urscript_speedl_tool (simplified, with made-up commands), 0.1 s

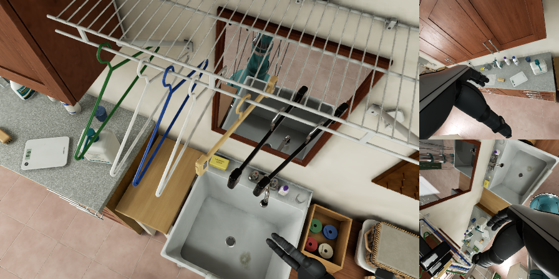R 156 623 85, -73 -9 68, 6 98 20, 69, tips 15 5 124, 21 89 125, 4 89 125. L -730 432 95, 3 100 -7, 34 -7 -94, 96, tips 15 12 123, 21 -106 124, 4 -106 125. Camera 2272, 2 89 46, 100 -2 0

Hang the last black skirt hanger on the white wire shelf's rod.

halt
